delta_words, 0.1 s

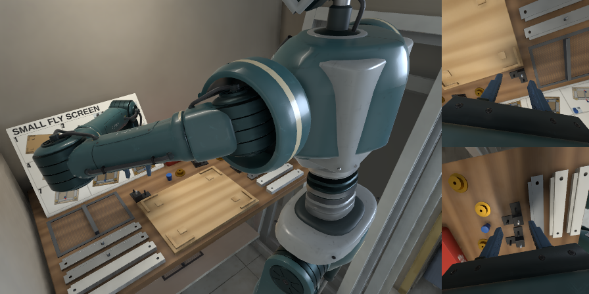R 99 589 896, 1 100 -1, 66 -1 -75, 54. L -277 530 692, 0 100 -1, -99 0 -12, 54. Base. Camera 1479, -2 54 84, 100 4 0

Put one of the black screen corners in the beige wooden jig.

R tipaway 0 L left 15 down 44 away 19 tipaway 1 ccw 24
